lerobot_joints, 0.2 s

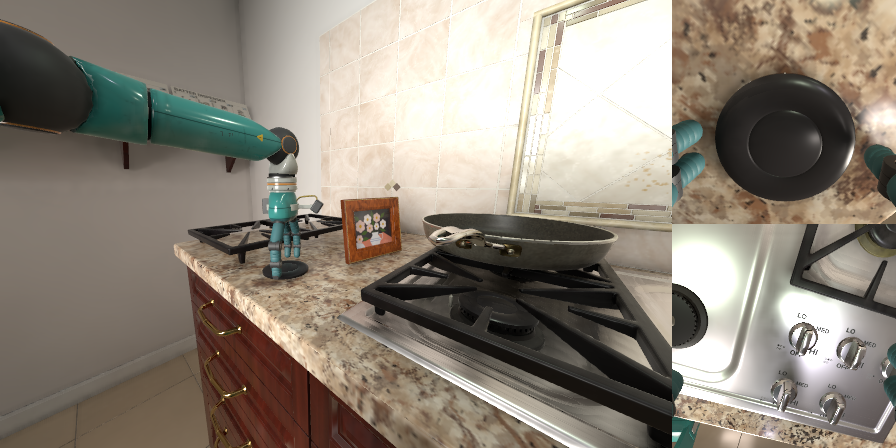R joints 80 88 -50 77 -84 110 -80, 441 -504 222, 0 -1 -100, 0 -100 1, 126, tips 0 -75 146, 12 74 147, -12 74 147. L joints 85 56 -75 63 -86 84 -136, 579 318 24, 0 0 -100, -94 -34 0, 104, tips 0 61 145, 12 -60 147, -12 -60 147. Torso joints 485. Base. Head 23 10. Camera 194 36 189, 91 38 -18, 39 -92 0
{"right_j1.pos": 80.3, "right_j2.pos": 88.4, "right_j3.pos": -50.3, "right_j4.pos": 76.9, "right_j5.pos": -83.5, "right_j6.pos": 109.9, "right_j7.pos": -79.7, "right_grip.pos": 100, "right_thumb_x.pos": 0.0, "right_thumb_y.pos": -74.9, "right_thumb_z.pos": 145.6, "right_index_x.pos": 11.5, "right_index_y.pos": 73.7, "right_index_z.pos": 146.7, "right_middle_x.pos": -11.5, "right_middle_y.pos": 73.7, "right_middle_z.pos": 146.7, "left_j1.pos": 84.6, "left_j2.pos": 55.7, "left_j3.pos": -75.4, "left_j4.pos": 62.8, "left_j5.pos": -86.2, "left_j6.pos": 84.3, "left_j7.pos": -135.8, "left_grip.pos": 82, "left_thumb_x.pos": 0.0, "left_thumb_y.pos": 61.1, "left_thumb_z.pos": 145.5, "left_index_x.pos": 11.5, "left_index_y.pos": -59.9, "left_index_z.pos": 146.9, "left_middle_x.pos": -11.5, "left_middle_y.pos": -59.9, "left_middle_z.pos": 146.9, "t1.pos": 485.4, "forward.pos": 0.0, "left.pos": 0.0, "turn_left.pos": 0.0, "pan.pos": 22.9, "tilt.pos": 10.4}

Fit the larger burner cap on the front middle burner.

{"right_j1.pos": 80.3, "right_j2.pos": 88.4, "right_j3.pos": -50.4, "right_j4.pos": 76.9, "right_j5.pos": -83.5, "right_j6.pos": 109.9, "right_j7.pos": -79.8, "right_grip.pos": 100, "right_thumb_x.pos": 0.0, "right_thumb_y.pos": -74.9, "right_thumb_z.pos": 145.6, "right_index_x.pos": 11.5, "right_index_y.pos": 73.6, "right_index_z.pos": 146.8, "right_middle_x.pos": -11.5, "right_middle_y.pos": 73.6, "right_middle_z.pos": 146.8, "left_j1.pos": 83.8, "left_j2.pos": 55.4, "left_j3.pos": -75.6, "left_j4.pos": 62.6, "left_j5.pos": -86.5, "left_j6.pos": 83.4, "left_j7.pos": -135.8, "left_grip.pos": 83, "left_thumb_x.pos": 0.0, "left_thumb_y.pos": 61.4, "left_thumb_z.pos": 145.4, "left_index_x.pos": 11.5, "left_index_y.pos": -60.0, "left_index_z.pos": 146.9, "left_middle_x.pos": -11.5, "left_middle_y.pos": -60.0, "left_middle_z.pos": 146.9, "t1.pos": 485.5, "forward.pos": 0.0, "left.pos": 0.0, "turn_left.pos": 0.0, "pan.pos": 22.9, "tilt.pos": 10.4}
